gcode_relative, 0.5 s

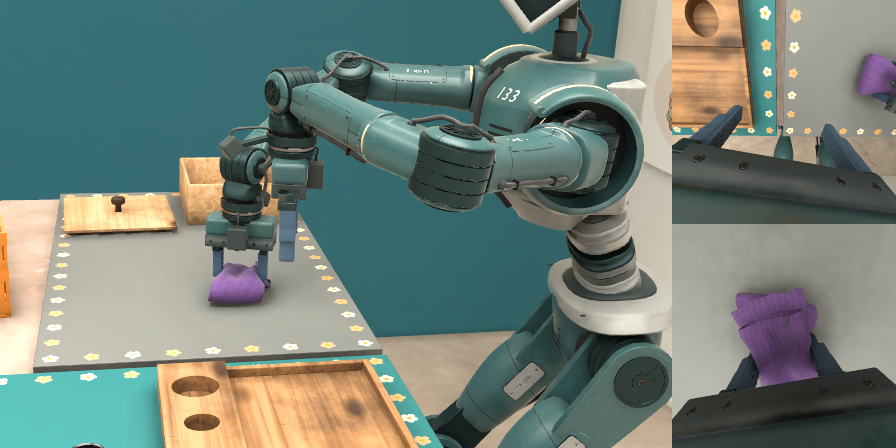R 527 -3 811, 1 0 -100, -100 9 -1, 59. L 443 226 973, 0 -1 -100, -1 -100 1, 110. Base. Camera 411 1560 1412, -2 -95 -30, -100 1 4

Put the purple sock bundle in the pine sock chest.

T1 G91 G1 X-0.3 Y-0.3 Z0.0 A0.1 B0.1 C0.3 S36.0
